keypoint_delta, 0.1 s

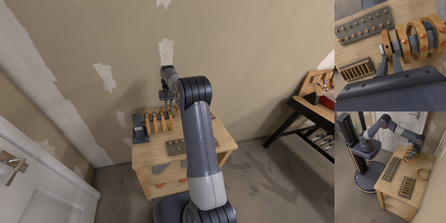R 12 519 582, 4 98 -21, -98 0 -20, 17. Base. Head -10 43. Camera 710, 0 68 73, 100 0 0

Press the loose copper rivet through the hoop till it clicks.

R512484501504500501496500500 B500500500
